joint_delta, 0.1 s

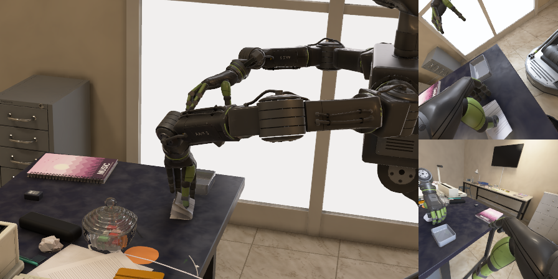R joints 74 57 -74 103 -87 35 -159, 531 -120 138, 0 55 -83, 88 40 27, 96, tips 15 -12 123, 21 106 124, 4 106 125, -13 107 122, -28 104 102. L joints 99 47 -118 80 130 -58 -65, 502 239 27, -8 12 -99, -12 98 13, 47, tips 15 -16 124, 21 -78 125, 4 -78 126, -13 -79 122, -27 -80 110. Torso joints 291. Camera 130 1742 756, 20 -92 -35, -97 -23 4

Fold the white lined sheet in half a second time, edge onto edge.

R501500500501500501501500 L519477472497484499548501t500501500i500500500m500500500r500501500l500500500
